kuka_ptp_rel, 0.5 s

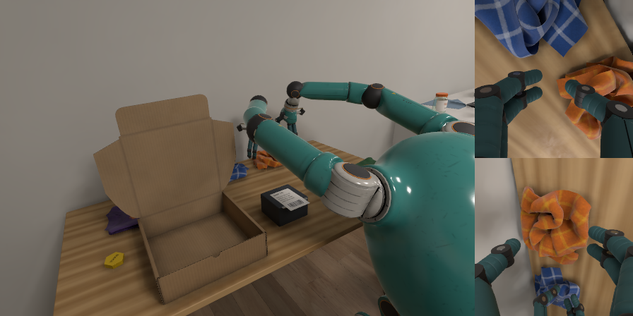R joints 137 38 -86 60 91 -81 -129, 704 -38 946, 38 0 -93, -93 0 -38, 80, tips 0 -49 146, 12 48 147, -12 48 147. L joints 134 40 -93 49 -79 85 -6, 711 126 895, 18 7 -98, 73 -68 9, 26, tips 0 22 145, 12 -21 146, -12 -21 146. Torso joints 324. Base. Camera -276 690 1362, 83 -40 -39, -47 -88 -9

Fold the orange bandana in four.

L: PTP_REL {A1 -3.19, A2 -4.69, A3 2.50, A4 -7.83, A5 2.51, A6 0.29, A7 -15.20}
L: GRIP(27.7)
